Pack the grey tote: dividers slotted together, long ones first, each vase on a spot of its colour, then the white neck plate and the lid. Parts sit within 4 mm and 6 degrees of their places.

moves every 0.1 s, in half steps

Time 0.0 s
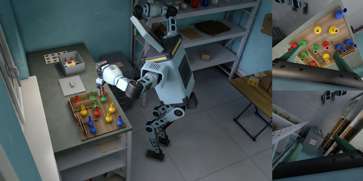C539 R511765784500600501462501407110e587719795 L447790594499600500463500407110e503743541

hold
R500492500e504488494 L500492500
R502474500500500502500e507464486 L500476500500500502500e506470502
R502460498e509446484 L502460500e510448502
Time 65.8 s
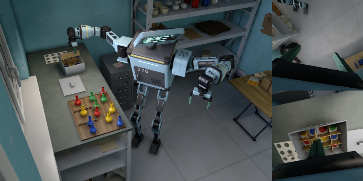C539 R364806752504600505547502412002e437756763 L614782548500600499593500462110e666729606

R500516496
R498518496498500500500
R496516496
R498514498
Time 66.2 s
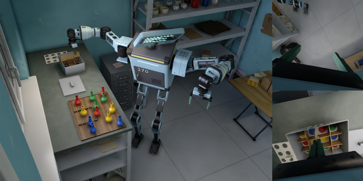C539 R364809751504600504547501412002e437758763 L614782548500600499593500462110e666729606

R500518500498500502500
R500530500498500506500
R500540500496500508500
R502542500
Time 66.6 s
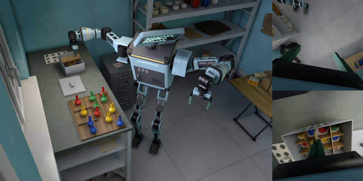C539 R364816751501600502547502412002e439760764 L614782548500600499593500462110e666729606

R500538500498500502500e504524502
R500534500
R500534500
R500540500
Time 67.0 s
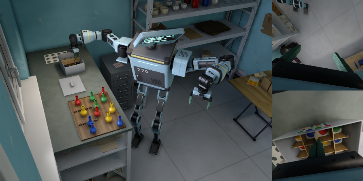C539 R364824751499600501547501412002e440764764 L614782548500600499593500462110e666730606

R500548500
R500548500
R500542500
R498538500
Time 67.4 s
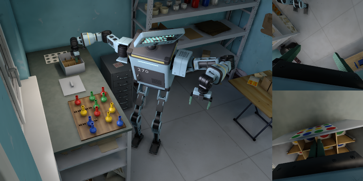C539 R364831751499600501547502412002e440767764 L614782548500600499593500462110e666730606

R498524500
hold
hold
hold
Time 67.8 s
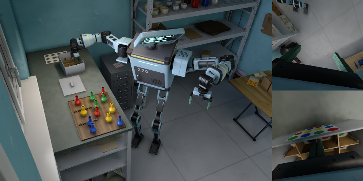C539 R364834751500600502547502412002e439768763 L614782548500600499593500462110e666730606

R498506500500500500512
hold
R500504500
hold
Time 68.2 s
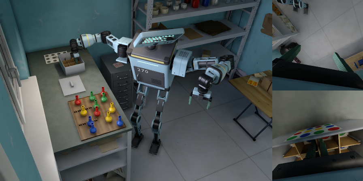C539 R364835751500600502547502412014e439768763 L614782548500600499593500462110e666730606

R502496500
R500486500
R500472500
R500444500
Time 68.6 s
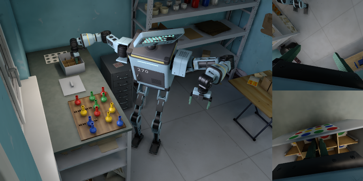C539 R364832751500600502547502412014e439767764 L614782548500600499593500462110e666730606

R504422496e508478506
R515422477
R528438455500500500503
R543464432
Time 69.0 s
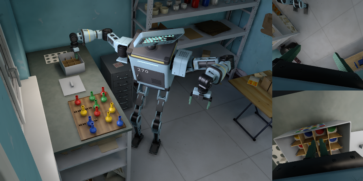C539 R367817746499600502547502412017e442762765 L614782548500600499593500462110e666730606

R552488413500500500503
R558498407
R558500407e504506502
R558500407e500510500
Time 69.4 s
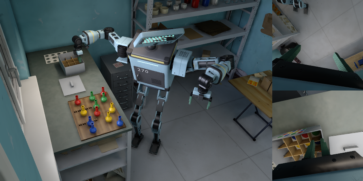C539 R378815729499600502547502412020e445761767 L614782548500600499593500462110e665730606

R556502405498500498504e492506496
R558500405e482502491
R558500405e475502489
R558500407e465500480
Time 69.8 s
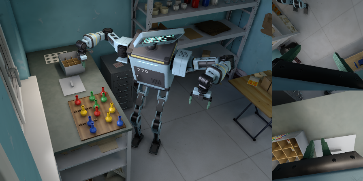C539 R392815706499600501547502412024e441762765 L614782548500600499593500462110e666730606

R556502407500500500504e457500474
R556500405e451500470
R556500405e442500461
R558500407e436500449
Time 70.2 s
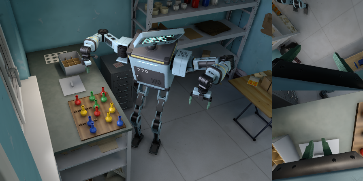C539 R404815686499600501547502412028e430761758 L614782548500600499593500462110e665730606

R558500407498500500504e433500441
R556500407e429500427
R556500407e428498417
R556500405
